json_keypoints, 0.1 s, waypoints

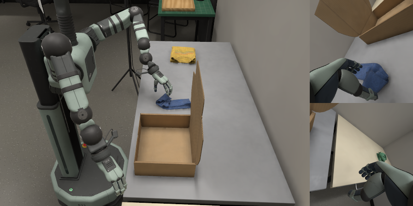R 336 -583 920, 0 1 -100, 69 -72 0, 50, tips 13 8 104, 17 70 105, 3 71 105, -11 71 102. L 479 52 849, 8 -6 -100, -84 54 -10, 72, tips 13 2 105, 18 -84 106, 3 -83 105, -11 -83 103. Base. Camera 488 -1108 1702, -3 78 -63, 100 4 0
{"right": {"points": [335.9, -583.4, 1040.3, 311.8, -557.5, 920.5, 359.7, -607.9, 920.1], "thumb": [13.0, 8.2, 104.1], "index": [17.4, 70.2, 105.3], "middle": [3.1, 70.7, 105.5], "ring": [-10.5, 71.1, 101.9]}, "left": {"points": [469.7, 59.1, 968.7, 440.2, 76.9, 844.8, 517.7, 27.3, 853.7], "thumb": [12.7, 1.7, 105.3], "index": [17.7, -83.6, 105.7], "middle": [3.4, -83.1, 105.4], "ring": [-10.5, -83.3, 102.6]}, "base": [0.0, 0.0, 0.000]}

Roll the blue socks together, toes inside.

{"right": {"points": [335.7, -583.1, 1040.6, 311.5, -557.7, 920.7, 359.6, -607.1, 920.4], "thumb": [13.0, 8.8, 104.1], "index": [17.7, 69.5, 105.5], "middle": [3.2, 70.2, 105.4], "ring": [-10.8, 71.5, 102.3]}, "left": {"points": [466.4, 56.2, 962.7, 439.0, 71.2, 838.8, 515.1, 28.8, 847.8], "thumb": [12.7, -0.3, 104.3], "index": [17.7, -79.6, 105.7], "middle": [3.4, -78.1, 105.4], "ring": [-10.5, -79.3, 102.6]}, "base": [-0.4, -0.4, 0.000]}
